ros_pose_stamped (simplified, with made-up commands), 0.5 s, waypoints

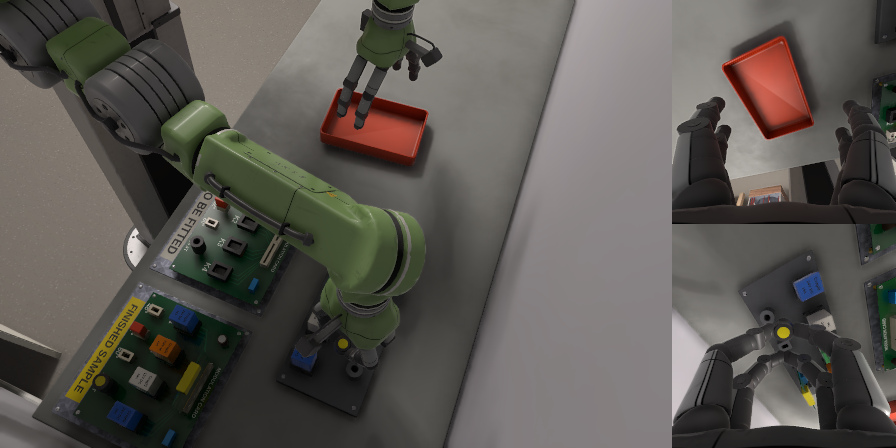R 657 -163 92, -1 0 -100, -99 11 1, 15, tips 18 -15 145, 18 15 145, -18 4 145, -18 -5 145. L 422 180 127, 0 0 -100, 0 -100 0, 126, tips 18 74 147, 18 -74 147, -18 -74 147, -18 74 147. Base. Camera 760 -361 766, -30 40 -87, 75 66 4
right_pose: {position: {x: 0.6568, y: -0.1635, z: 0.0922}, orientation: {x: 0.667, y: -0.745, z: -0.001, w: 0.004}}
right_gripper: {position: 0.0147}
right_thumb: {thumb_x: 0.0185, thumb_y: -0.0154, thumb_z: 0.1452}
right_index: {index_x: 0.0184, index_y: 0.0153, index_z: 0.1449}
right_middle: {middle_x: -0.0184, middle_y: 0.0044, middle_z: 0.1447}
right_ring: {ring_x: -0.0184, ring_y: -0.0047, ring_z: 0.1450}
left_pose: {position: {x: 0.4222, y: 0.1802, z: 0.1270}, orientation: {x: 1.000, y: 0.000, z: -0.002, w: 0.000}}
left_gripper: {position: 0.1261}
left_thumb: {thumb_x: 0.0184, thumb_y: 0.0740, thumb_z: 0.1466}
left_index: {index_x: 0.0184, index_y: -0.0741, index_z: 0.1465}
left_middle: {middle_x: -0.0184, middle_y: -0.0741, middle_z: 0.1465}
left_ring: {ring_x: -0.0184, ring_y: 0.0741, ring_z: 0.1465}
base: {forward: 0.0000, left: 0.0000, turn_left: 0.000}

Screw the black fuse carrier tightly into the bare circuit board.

right_pose: {position: {x: 0.4841, y: -0.1738, z: 0.1187}, orientation: {x: 0.862, y: -0.507, z: 0.000, w: 0.002}}
right_gripper: {position: 0.0000}
right_thumb: {thumb_x: 0.0184, thumb_y: 0.0144, thumb_z: 0.1277}
right_index: {index_x: 0.0184, index_y: -0.0257, index_z: 0.1182}
right_middle: {middle_x: -0.0184, middle_y: -0.0345, middle_z: 0.1146}
right_ring: {ring_x: -0.0184, ring_y: 0.0347, ring_z: 0.1136}
left_pose: {position: {x: 0.4214, y: 0.1801, z: 0.1274}, orientation: {x: 1.000, y: 0.000, z: -0.001, w: 0.000}}
